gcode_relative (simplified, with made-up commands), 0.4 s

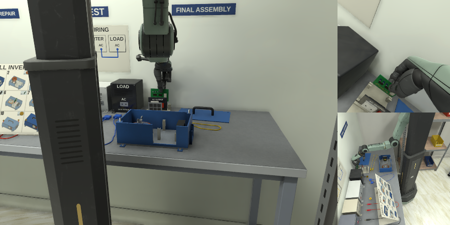R 230 603 112, 3 7 -100, 38 92 7, 0, tips 20 48 148, 30 64 149, 8 63 150, -13 51 68. Base. Camera -46 -611 381, 24 92 -30, 97 -25 0

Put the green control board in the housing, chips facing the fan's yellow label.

G91 G1 X-6.0 Y-26.2 Z54.6 A-0.1 B0.5 C14.3 S0.0
M100 (ring) -1.0 0.9 -0.6
